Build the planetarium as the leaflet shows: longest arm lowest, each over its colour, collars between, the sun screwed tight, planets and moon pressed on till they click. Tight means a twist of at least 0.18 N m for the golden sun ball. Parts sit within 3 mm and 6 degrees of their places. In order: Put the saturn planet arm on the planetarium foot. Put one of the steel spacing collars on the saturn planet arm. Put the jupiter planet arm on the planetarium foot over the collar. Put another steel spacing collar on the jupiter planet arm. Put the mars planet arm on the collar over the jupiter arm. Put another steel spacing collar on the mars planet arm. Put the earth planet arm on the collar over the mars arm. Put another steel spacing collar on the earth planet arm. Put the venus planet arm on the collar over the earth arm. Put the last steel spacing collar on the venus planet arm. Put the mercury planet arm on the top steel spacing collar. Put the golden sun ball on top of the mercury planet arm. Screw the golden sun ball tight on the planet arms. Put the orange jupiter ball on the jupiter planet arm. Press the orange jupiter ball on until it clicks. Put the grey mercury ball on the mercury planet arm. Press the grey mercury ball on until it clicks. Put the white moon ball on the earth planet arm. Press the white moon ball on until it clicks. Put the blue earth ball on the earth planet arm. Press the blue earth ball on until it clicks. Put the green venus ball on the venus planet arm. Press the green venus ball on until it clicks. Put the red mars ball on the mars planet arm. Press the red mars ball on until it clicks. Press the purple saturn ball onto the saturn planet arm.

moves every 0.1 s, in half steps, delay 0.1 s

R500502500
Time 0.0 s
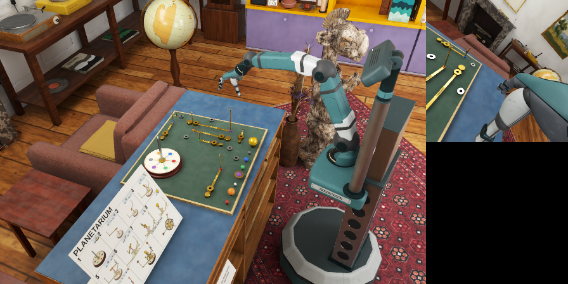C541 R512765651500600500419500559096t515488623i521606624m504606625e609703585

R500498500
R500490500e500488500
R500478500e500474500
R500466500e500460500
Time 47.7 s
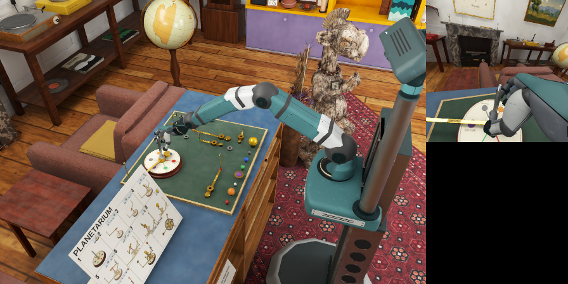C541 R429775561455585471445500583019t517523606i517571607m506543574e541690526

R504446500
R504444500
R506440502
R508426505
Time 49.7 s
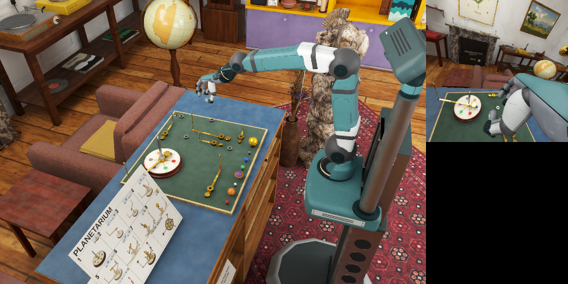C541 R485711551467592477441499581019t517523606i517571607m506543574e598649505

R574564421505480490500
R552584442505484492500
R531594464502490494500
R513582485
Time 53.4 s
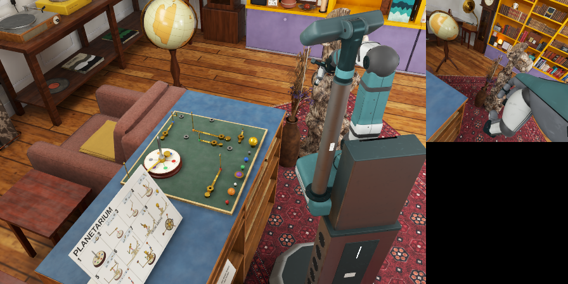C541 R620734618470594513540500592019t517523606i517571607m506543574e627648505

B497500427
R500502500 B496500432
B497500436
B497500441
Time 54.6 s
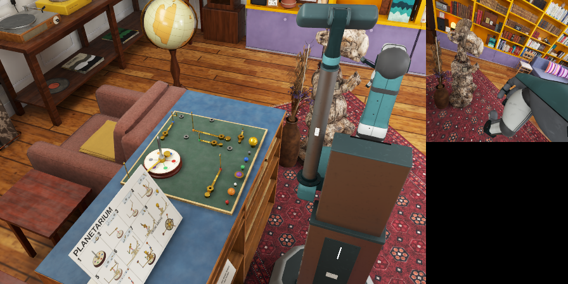C541 R674734607478594525575500567019t517523606i517571607m506543574e633648501

B504500498
B512500500
B523500501
B534500502
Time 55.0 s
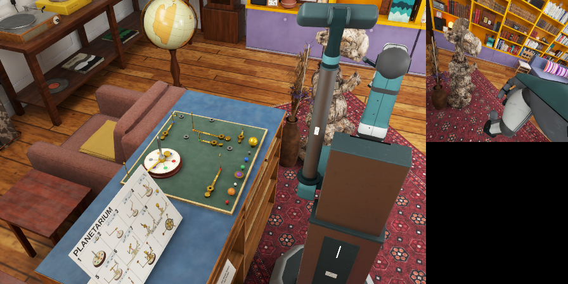C541 R676734609479594525575500566019t517523606i517571607m506543574e635648505

B544500503
B552500503
B559500502
B564500501
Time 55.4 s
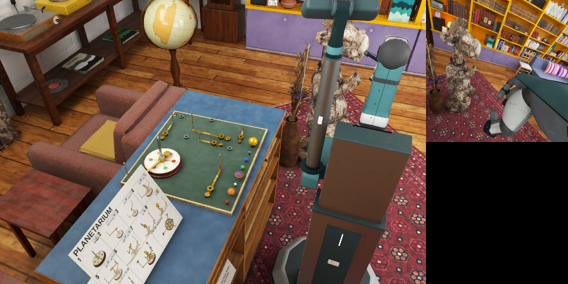C541 R683734627478594525575500566019t517523606i517571607m506543574e643648524

B569500501
B571500501
B572500501
B570500500
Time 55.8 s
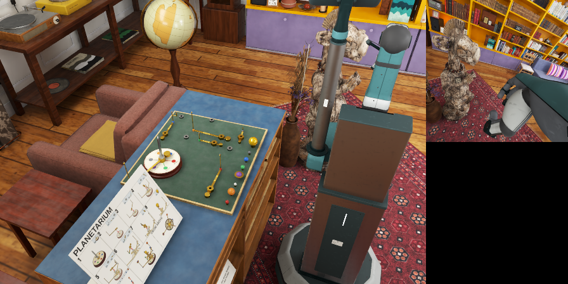C541 R693734650478594525575500566019t517523606i517571607m506543574e651648544

B567500500
B563500500
B557500501
B549500501
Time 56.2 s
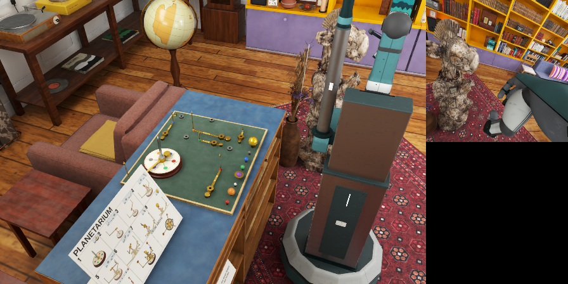C541 R704734679478594525575500566019t517523606i517571607m506543574e664648575

B540500500
B530500500
B519500500
B509500500
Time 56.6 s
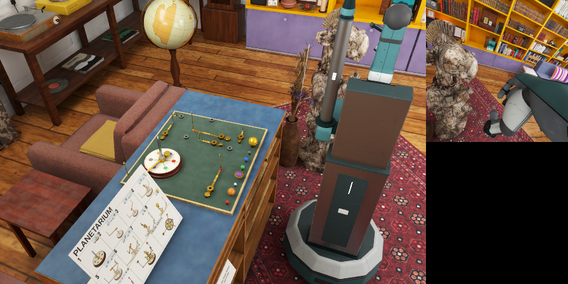C541 R710734693478594524575500566019t517523606i517571607m506543574e669648587

B503500502
B501500507
B502500515
B503501524
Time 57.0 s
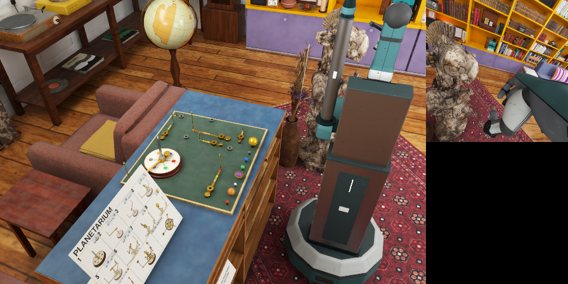C541 R709734695478594524574500568019t517523606i517571607m506543574e669648588

R498502502 B504501532
B505501538
B506501544
B507501551
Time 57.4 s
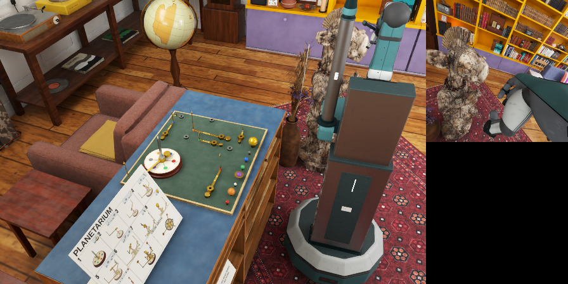C541 R697734701476594522567500574019t517523606i517571607m506543574e668648591

B508501558
R498502500 B509501563
B510501569
B510501572
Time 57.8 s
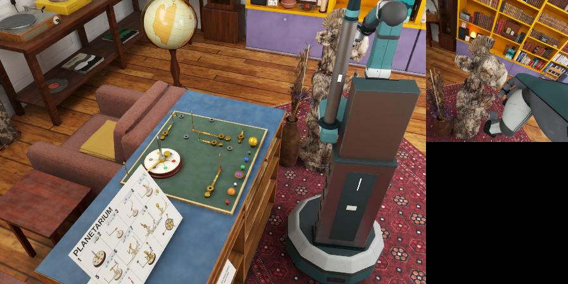C541 R676734708472594518553500585019t517523606i517571607m506543574e666648595

B510501576
R498502500500500500500 B511501580
B511501583
B512502586
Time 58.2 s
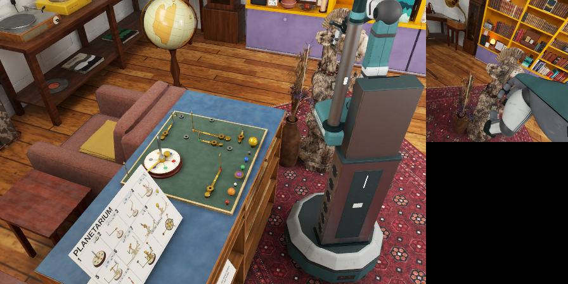C541 R651734711469594512536500593019t517523606i517571607m506543574e663648598

B512502587
B512502588
B512502587
B512502588
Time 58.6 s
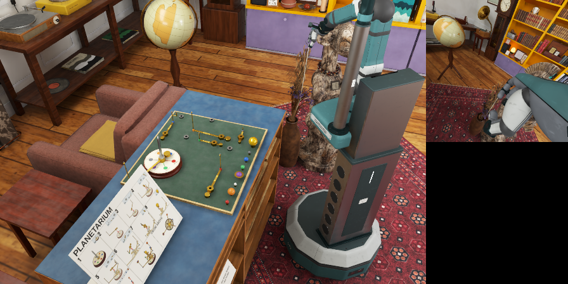C541 R613734708467594503508500600019t517523606i517571607m506543574e657648603

B512502586
B512502586
B511502583
B510502580
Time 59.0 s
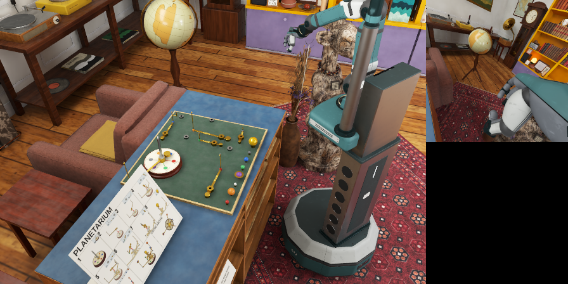C541 R586734698467594495486500599019t517523606i517571607m506543574e652648605

B510502577
B510502573
B509502569
B509502565
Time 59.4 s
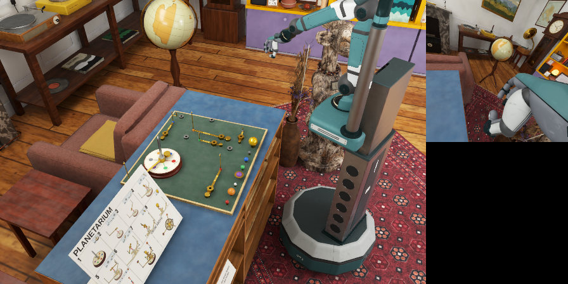C541 R559734680469594487462500592019t517523606i517571607m506543574e645648606

R502502500 B508501559
B507501552
B505501546
B505501542
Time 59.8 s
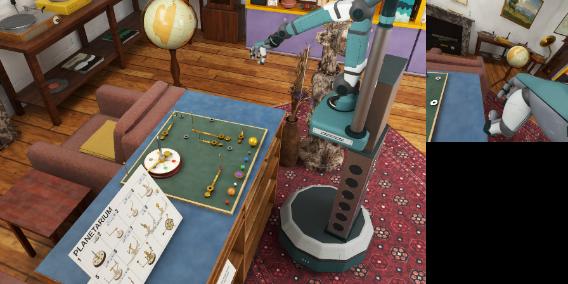C541 R544734664472594483447500585019t517523606i517571607m506543574e641648606

B504501535
B503501527
B502501519
R502502500 B501501514
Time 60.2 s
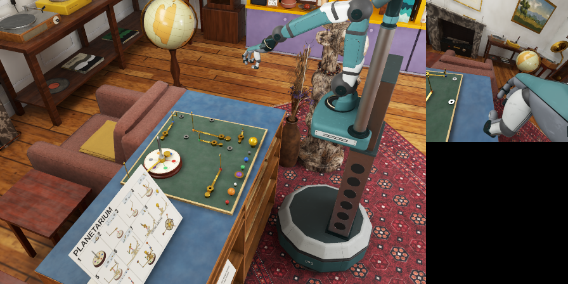C541 R537734655474594480440500580019t517523606i517571607m506543574e640648606

R502502502
hold
hold
hold
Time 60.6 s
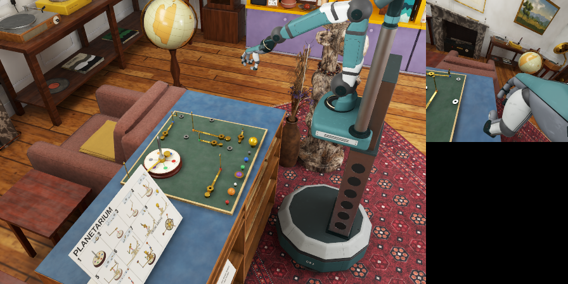C541 R536734653474594480439500579019t517523606i517571607m506543574e639648605

B501500501
B508500509
B518500519
B521500519
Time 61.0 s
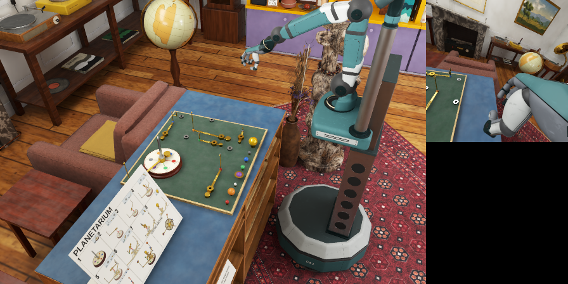C541 R533734650474594479436500577019t517523606i517571607m506543574e636648606

B513500506
hold
hold
hold
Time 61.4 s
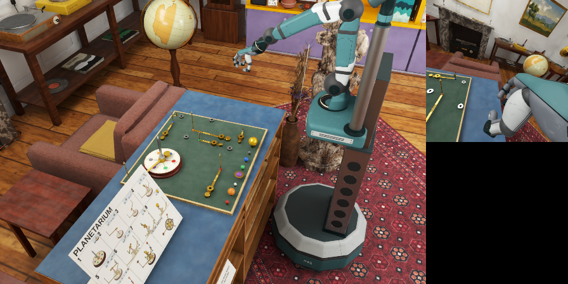C541 R527734650475594479435500576019t517523606i517571607m506543574e633648607

hold
hold
hold
hold
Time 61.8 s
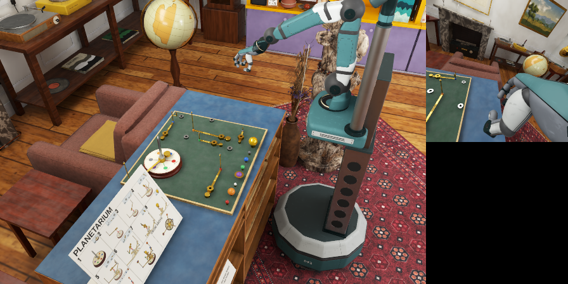C541 R527734650475594479435500576019t517523606i517571607m506543574e633648607

hold
hold
hold
Rt500500501i499501502
Rt501495508i498507510
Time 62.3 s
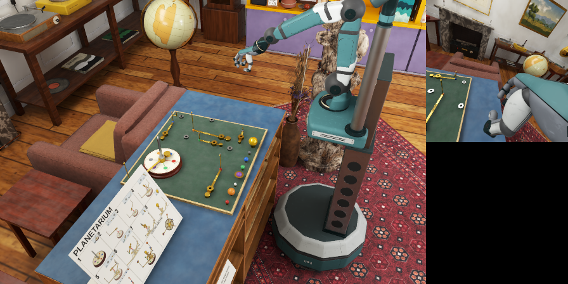C541 R527734650475594479435500576019t517523606i517571607m506543574e633648607

Rt501484516i498520516
Rt502473516i499526514
Rt500471509i500526506
Rt498481502
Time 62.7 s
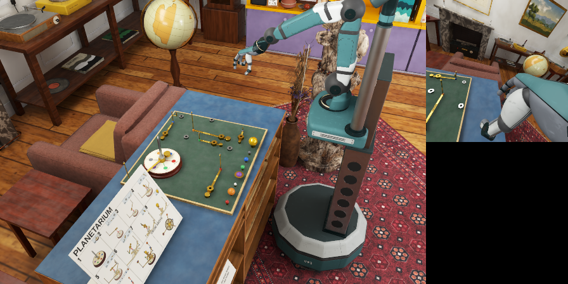C541 R527734650475594479435500576058t518498624i515598625m506543574e633648607

Rt497491499
Rt497496499i500502500
hold
hold
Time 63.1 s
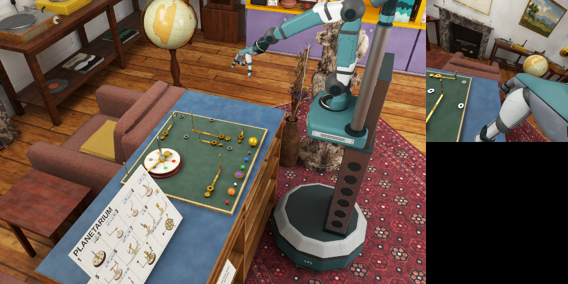C541 R527734650475594479435500576071t515489623i515606624m506543574e633648607

Rt500499500
hold
hold
hold
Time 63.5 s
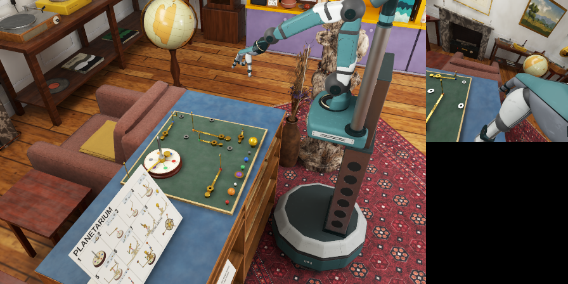C541 R527734650475594479435500576071t515487623i515604624m506543574e633648607

R493514489502494498500t500511501i500488501
R484530475504486496500t500512501i500487501
R469550456511472491500t500513501i500487501
R458564441517458485500t500513500i500490500
R453574430521446483500t500513500i500489500
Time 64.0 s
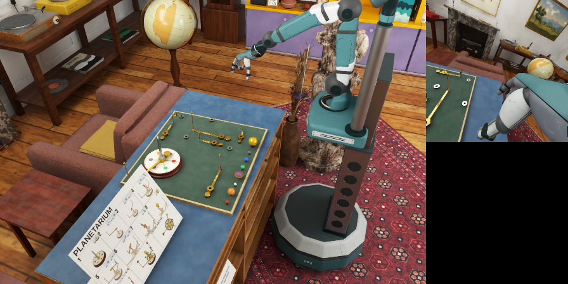C541 R523741644483597480424500565052t515500624i515590626m506543574e625648610

R451578424525442486500t500512500i500490500
R452582420527440488500t500512500i500490500
R452586418527440492500t500502500i500498500
R452590416529440494500t501505500i501494499m500500498
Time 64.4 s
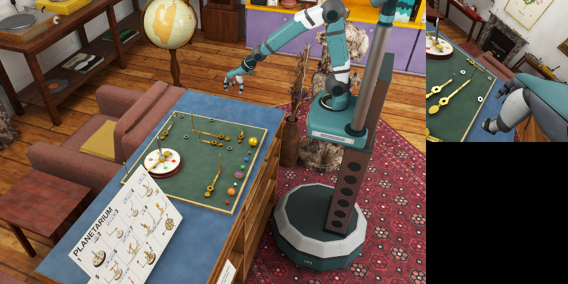C541 R514757630499600495404500530031t515515624i515578626m506543574e608652612

R454592414528440498500t500502500i500497500m500501500
R458594415528442502500t500503500i500497500
R462596419528444504500t500501500m500500501
R469590432524454506500t500505499i500494499m500500499
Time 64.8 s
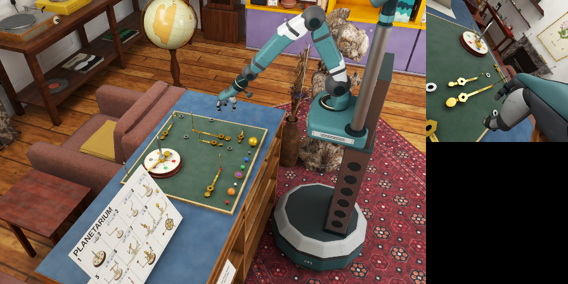C541 R505776615499599515401500488027t515517624i515575626m506544574e590660609

R476578446518464505500t500501500i500498500m500499500
R486560465512478505500t500501500i500501500
R491544479506488504500m500500501
R497524490
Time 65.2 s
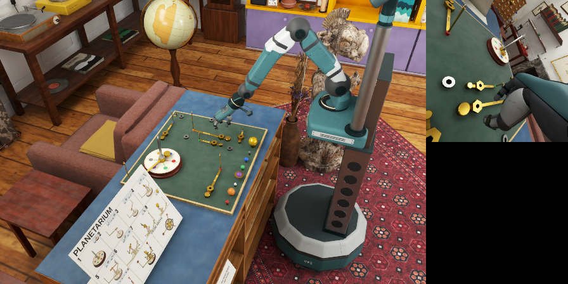C541 R500790606491596525406500466024t515519624i515573625m506543574e580667606

R500510494
hold
hold
R500514500
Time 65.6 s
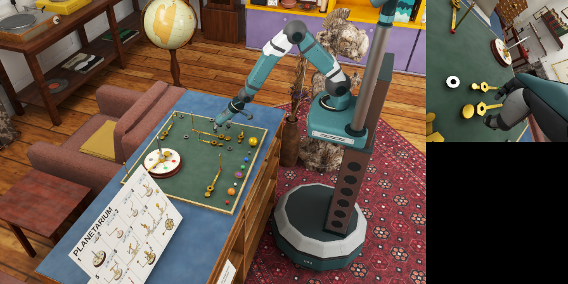C541 R500792605490596525406500465025t515519624i515574625m506543574e579668606

R500526500
R500538502
R500542502
R500538500
